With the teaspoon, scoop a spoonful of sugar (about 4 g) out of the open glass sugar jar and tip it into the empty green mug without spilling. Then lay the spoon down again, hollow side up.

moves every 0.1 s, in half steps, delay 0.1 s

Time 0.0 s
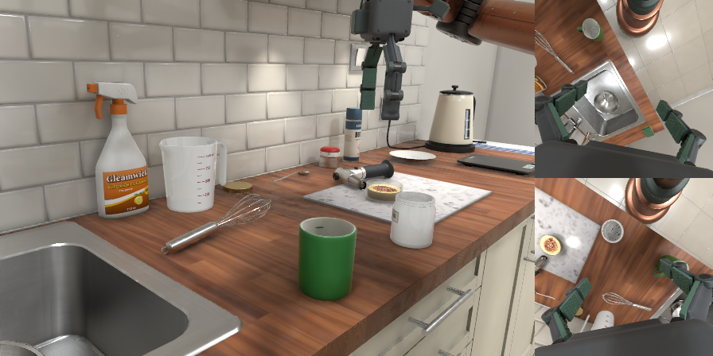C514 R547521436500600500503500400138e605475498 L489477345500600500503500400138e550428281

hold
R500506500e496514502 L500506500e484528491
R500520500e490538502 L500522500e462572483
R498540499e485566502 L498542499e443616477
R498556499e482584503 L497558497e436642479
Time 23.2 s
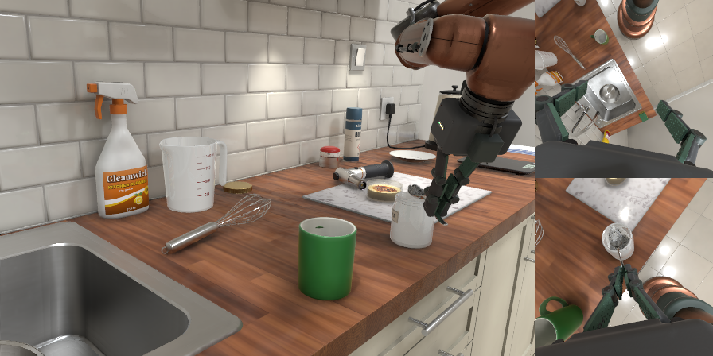C514 R570554420493588547599501511007e575486476 L489432345500600500503500400138e541404282

R502500501501500498500
hold
hold
R498498496
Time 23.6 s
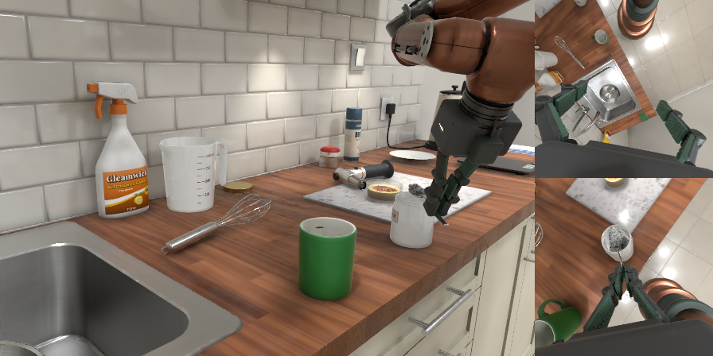C514 R570554421494588548599501511007e573485475 L489432345500600500503500400138e541404283

R495494493
R491490486e479492490
R482486479500498500500e469488481
R472484468e456484472
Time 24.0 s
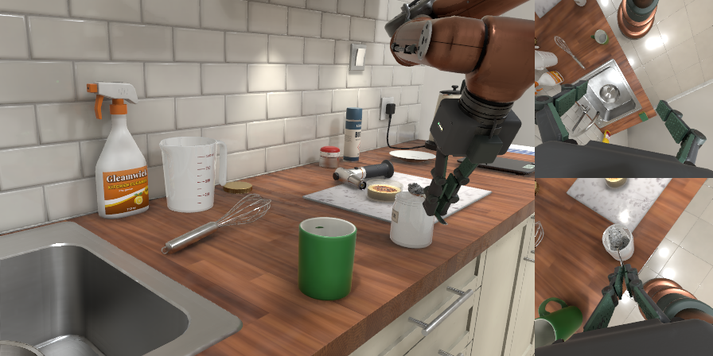C514 R570553420494587548599500511007e572485474 L490432345500600500503500400138e541404283

R465482458498496499500e451484462
R457482446497494500500e446488453
R448482438497494500500e444490446
R443484432497494500500e443492440
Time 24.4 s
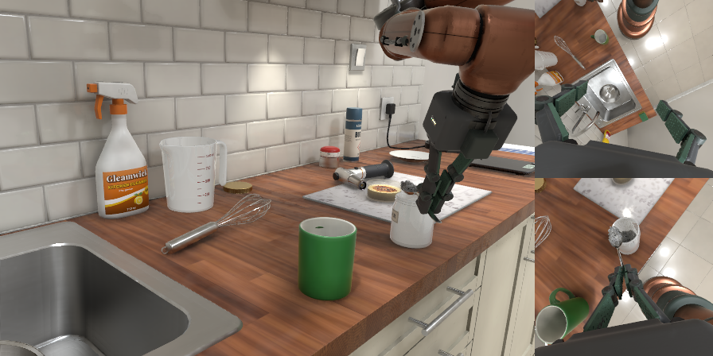C514 R564551414494588548599500513007e565482469 L489432345500600500503500400138e541404283

R438484428497492500500e437482435
R438488425497492500500e432464432
R438488425497492500500e429450430
R437490426496492499500e439454430
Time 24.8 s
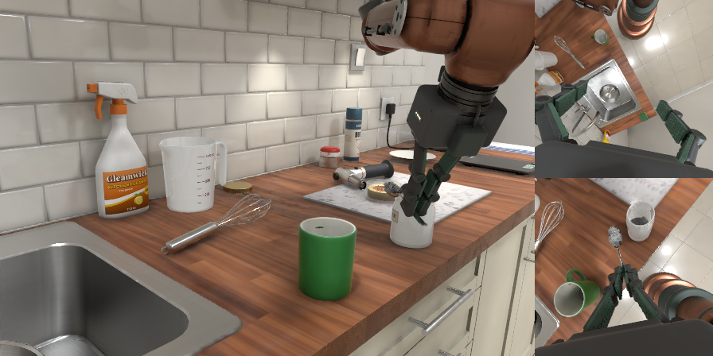C514 R555549403492588546599500517007e555480459 L489432345500600500503500400138e541404283

R437492426496492499500e449466434
R437494426496492499500e453464432
R437496426496492502500e456464432
R438498428497492500500
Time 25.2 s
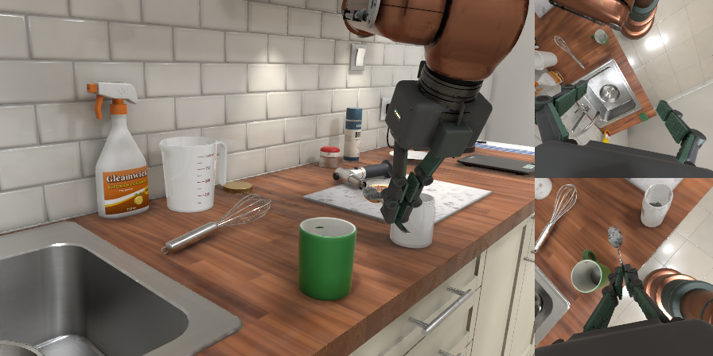C514 R545547391491589544598500521007e545474448 L489432345500600500503500400138e541404283

R440500429496492499500
R447502436496492499500
R454502444
R463504454496494502500
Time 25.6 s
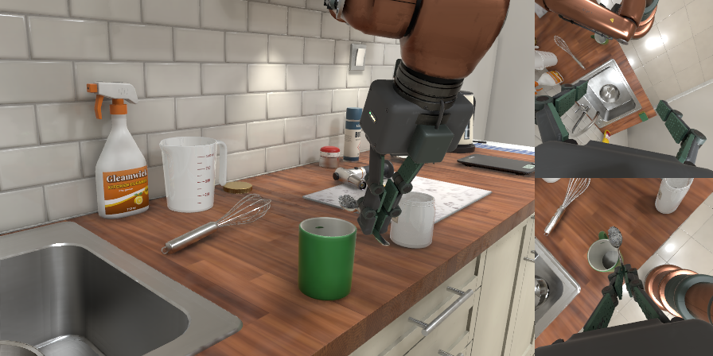C514 R535547380490590542597499525007e540470438 L489432345500600500503500400138e541404283

R469506462497494500500
R478508473
R486508483
hold
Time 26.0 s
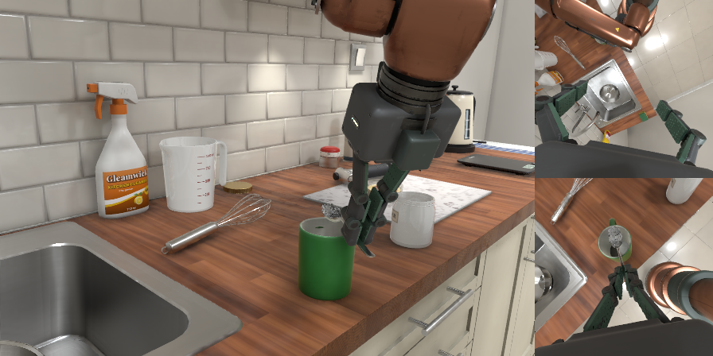C514 R529548374488591541596500528007e538471432 L489432345500600500503500400138e541404283

hold
hold
hold
R500498500496500499500
R500494500489500498500
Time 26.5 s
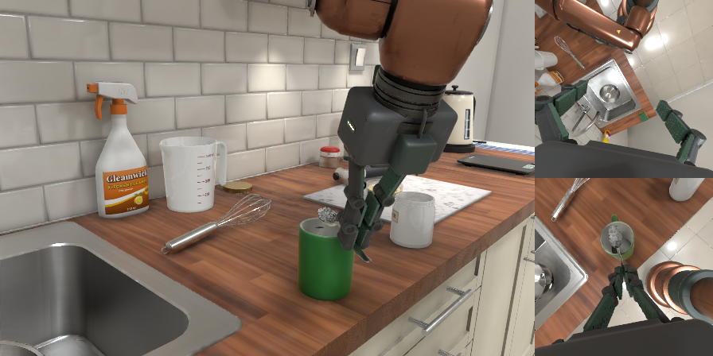C514 R528549373488591540596500528007e538471431 L489432345500600500503500400138e541404283

R500488503476500495500
R500482506462500488500
R499478510451500483500
R498474514442498481500
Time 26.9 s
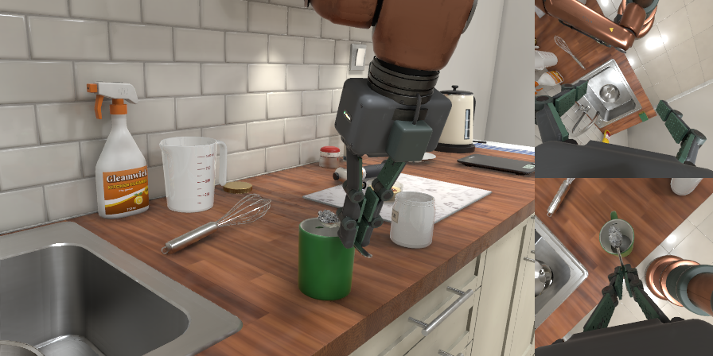C514 R528548373490595531596500528007e540470438 L489432345500600500503500400138e541404283

R496474517439498481500
R494474522436500482500
R493474526436500482500
R491476529436500482500
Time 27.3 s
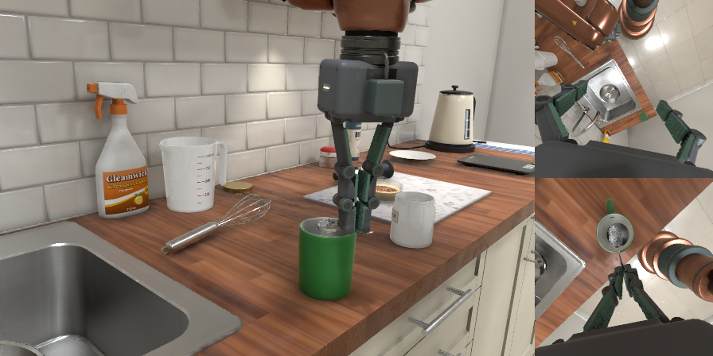C514 R528544375501600499596500529007e551470459 L489432345500600500503500400138e541404283

R489480533436500482500
R488482535436502482500
R486484538436502482500
R486484541436502482500
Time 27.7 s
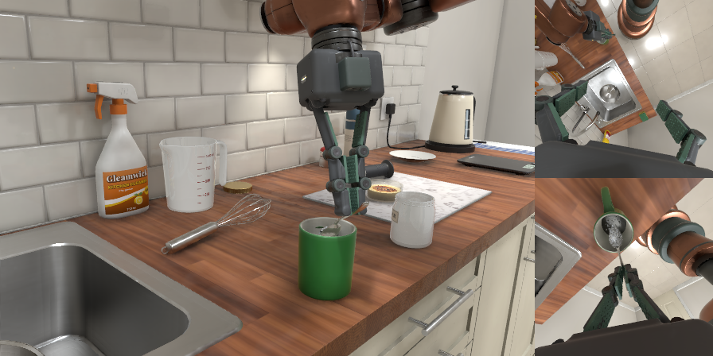C514 R527541380511593465596500529007e567473476 L489432345500600500503500400138e541404282

R483486544436502482500
R483490546436502482500
R485494545439500481500
R487498542445500484500
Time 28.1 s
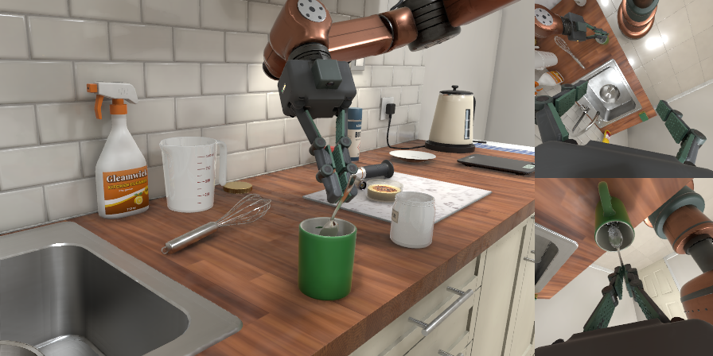C514 R524538387519574436596500529007e580480482 L489432345500600500503500400138e541404283

R491498532457500489500
R494500522470500492500
R498498509483500496500
R500500503
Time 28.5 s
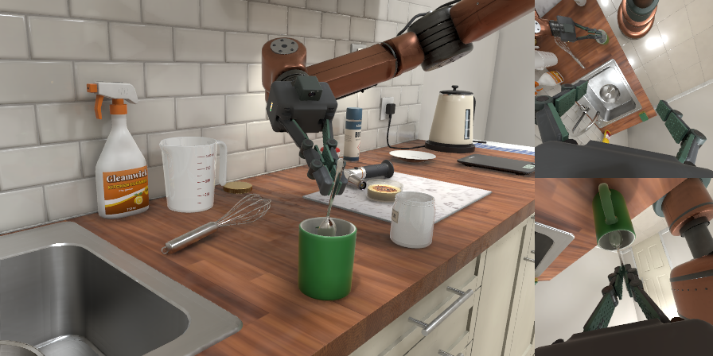C514 R522538393524553419596501528007e586488481 L489432345500600500503500400138e541404283

hold
R500500500
hold
hold
R502496494504500501500
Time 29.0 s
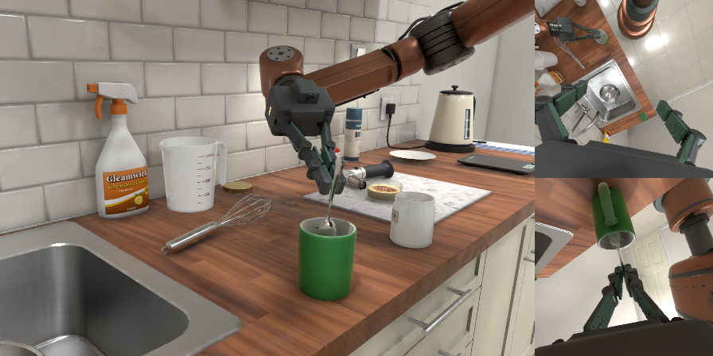C514 R522538394524550417596501528007e586489481 L489432345500600500503500400138e541404283

R505492488513500503500
R507484477525500508500
R512476465538500512500
R517470454551500515500
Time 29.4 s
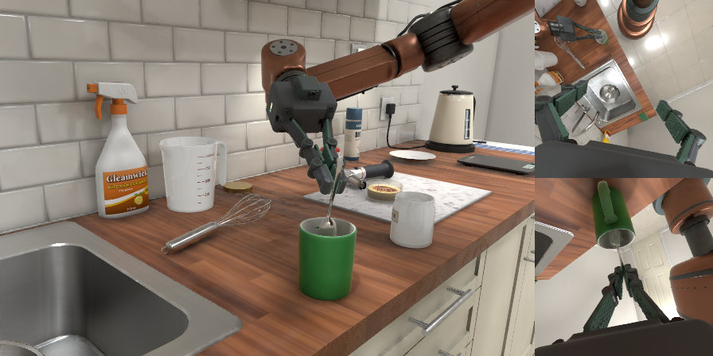C514 R523537392523557421596501528007e584485483 L489432345500600500503500400138e541404283

R519464445559500517500
R519464442565500520500
R518466449567500521500
R515472489565500523500
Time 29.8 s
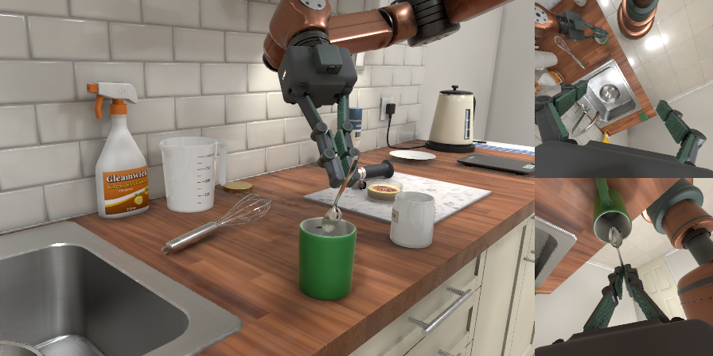C514 R525532384518578440596500529007e577475483 L489432345500600500503500400138e541404283

R511480536564500521500
R507498583559500520500
R506518609556500517500
R504536623555500516500
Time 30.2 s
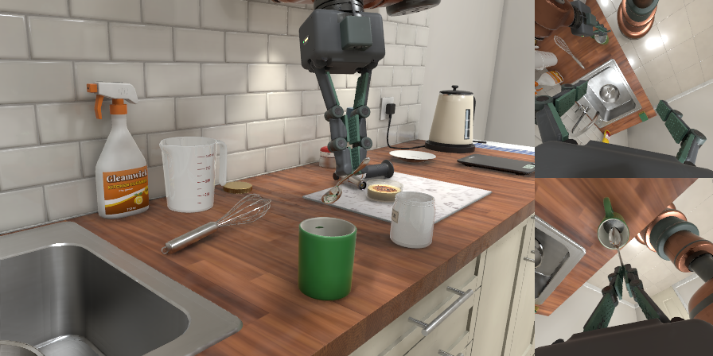C514 R527529386508595471596501529007e567462479 L489432345500600500503500400138e541404283

R503550627555500516500
R502564632553500515500
R502574632552500516500
R502586635551500515500
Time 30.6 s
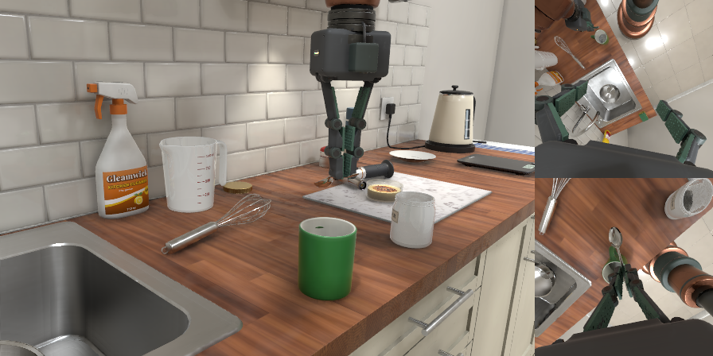C514 R528536406499600500596501529007e569457481 L489432345500600500503500400138e541404283

R502596632548500515500
R501610626543500514500
R501622615538500512500
R500618591527500508500e508546497
